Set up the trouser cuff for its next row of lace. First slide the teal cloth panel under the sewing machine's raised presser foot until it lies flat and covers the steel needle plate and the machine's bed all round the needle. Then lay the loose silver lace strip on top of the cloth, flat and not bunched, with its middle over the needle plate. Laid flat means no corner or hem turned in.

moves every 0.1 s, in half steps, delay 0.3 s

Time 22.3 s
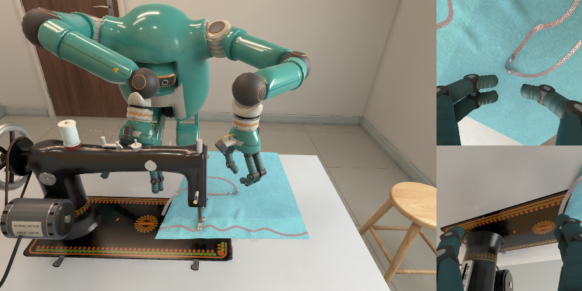C531 R451609386486590459595500468126t500425646i512574647m488574647e394531438 L519610395500600500442500581028t500523630i512478631m488478630e560555457

hold
hold
R500500500
R500502500
R503506508
R507510515
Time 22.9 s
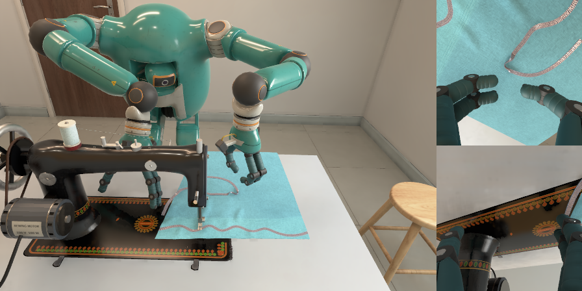C531 R451614381486590459595500468126t500425646i512574647m488574647e396536437 L519610395500600500442500581028t500523630i512478631m488478630e560555457

R508512517
R507512513
R503512506
R502510502
R502506500
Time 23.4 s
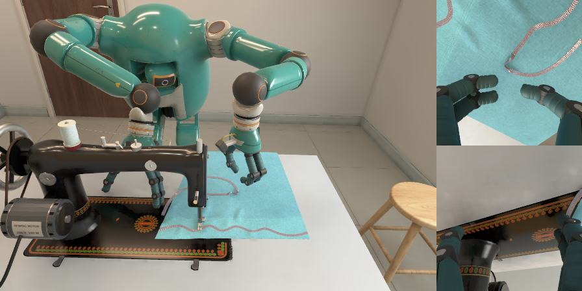C531 R452616383486590459595500468126t500425646i512574647m488574647e396537437 L519610395500600500442500581028t500523630i512478631m488478631e560555457

R506506499i500501500
R511504495
R511502495
R511502495i500499501
R513502495
